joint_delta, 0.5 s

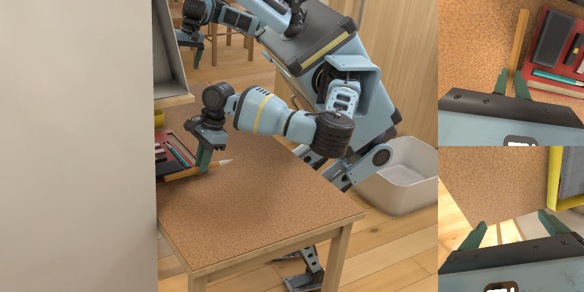R joints 137 54 -79 120 -87 100 -38, 488 -241 129, 22 -2 -98, 95 24 20, 110. L joints 129 63 -85 107 -97 90 59, 552 356 52, 21 5 -98, 28 -96 1, 17. Torso joints 251. Base. Camera 845 1503 796, -25 -83 -50, -96 26 4

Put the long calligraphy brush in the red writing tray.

R501500501500501501500500 L515464500529491551729495 B500500500
